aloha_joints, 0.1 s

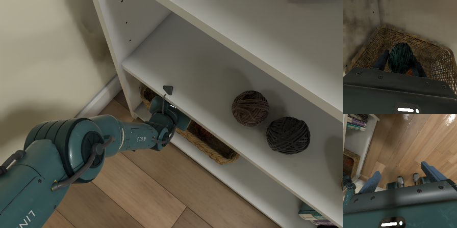R joints 81 7 -72 77 -103 104 -112, 487 17 639, 0 0 -100, 0 -100 0, 110. L joints 30 51 -102 39 -19 -37 162, 372 684 263, 50 69 -51, 81 -59 -1, 57. Torso joints 45. Camera 277 357 1020, 6 34 -94, 99 -12 2
[0.529, 0.886, -1.779, 0.681, -0.329, -0.643, 2.827, 0.52, 1.416, 0.116, -1.260, 1.348, -1.792, 1.817, -1.961, 1.00, 0.045]

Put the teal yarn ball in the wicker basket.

[0.516, 0.817, -1.772, 0.540, -0.349, -0.575, 2.862, 0.86, 1.416, 0.117, -1.260, 1.349, -1.792, 1.817, -1.961, 1.00, 0.045]
